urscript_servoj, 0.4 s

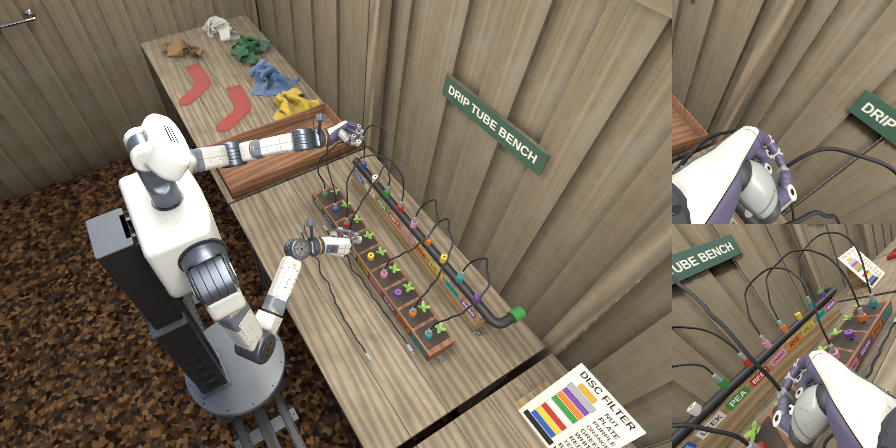R joints 2 10 -34 115 -41 -58 127, 555 -74 978, 77 51 -39, 54 -84 -1, 1, tips 17 35 106, 19 57 108, 7 45 63, -10 43 56, -22 42 50. L joints 49 28 -41 102 5 -63 124, 718 116 1185, 70 -64 -33, -67 -74 1, 0, tips 19 -36 106, 19 -57 108, 6 -45 62, -10 -43 56, -22 -42 50. Torso joints 784. Base. Camera 77 -832 2204, 29 53 -80, 87 -49 -1
servoj([0.0406, 0.1832, -0.6018, 2.0028, -0.7078, -1.0198, 2.2145]) # right
rq_move(253) # right
set_thumb([0.017, 0.035, 0.106]) # right
set_index([0.019, 0.057, 0.108]) # right
set_middle([0.007, 0.045, 0.063]) # right
set_ring([-0.010, 0.043, 0.056]) # right
set_little([-0.022, 0.042, 0.050]) # right
servoj([0.8530, 0.4923, -0.7238, 1.7873, 0.0875, -1.0912, 2.1636]) # left
rq_move(254) # left
set_thumb([0.019, -0.036, 0.106]) # left
set_index([0.019, -0.057, 0.108]) # left
set_middle([0.006, -0.045, 0.062]) # left
set_ring([-0.010, -0.043, 0.056]) # left
set_little([-0.022, -0.042, 0.050]) # left
set_torso([0.784])
set_base([0.000, 0.000, 0.0000])

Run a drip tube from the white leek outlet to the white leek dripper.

servoj([0.1269, 0.2089, -0.6764, 1.8681, -0.7495, -0.9924, 2.3799]) # right
rq_move(255) # right
set_thumb([0.018, 0.046, 0.101]) # right
set_index([0.021, 0.043, 0.099]) # right
set_ring([-0.010, 0.042, 0.056]) # right
set_little([-0.021, 0.041, 0.051]) # right
servoj([0.7449, 0.3885, -0.7453, 1.5543, -0.1391, -0.8317, 2.2849]) # left
set_thumb([0.021, -0.062, 0.086]) # left
set_index([0.025, -0.031, 0.088]) # left
set_ring([-0.011, -0.043, 0.055]) # left
set_base([0.000, 0.000, -0.0001])
